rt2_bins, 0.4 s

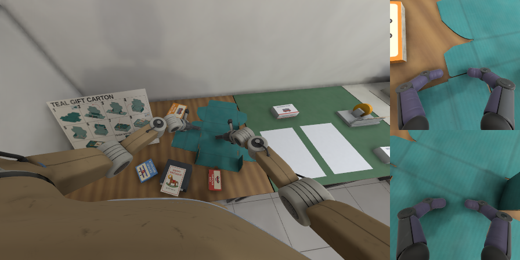R 533 -51 2, 51 25 -82, 43 -90 -1, 33, tips 0 -25 128, 0 25 128. L 548 149 7, 58 -26 -78, -19 -96 18, 43, tips 0 30 130, 0 -29 130. Base. Head 14 55. Camera 85 18 658, 56 14 -82, 24 -97 0

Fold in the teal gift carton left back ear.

0 128 128 127 128 128 128 196 128 130 127 128 126 127 129 127 127 128 128 128 166 128 128 128 128 127 128 128 128 128 128 128
